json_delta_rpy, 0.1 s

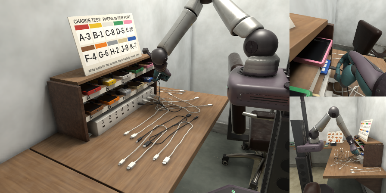R 544 -150 105, 46 -13 -88, -27 -96 1, 0, tips 17 39 106, 19 50 107, 7 45 63, -10 42 57, -22 42 51. Base. Camera 111 922 479, 40 -84 -37, -91 -41 -5

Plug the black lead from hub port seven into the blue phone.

{"arm": {"position": {"x": 0.4, "y": 0.0, "z": -0.2}}}
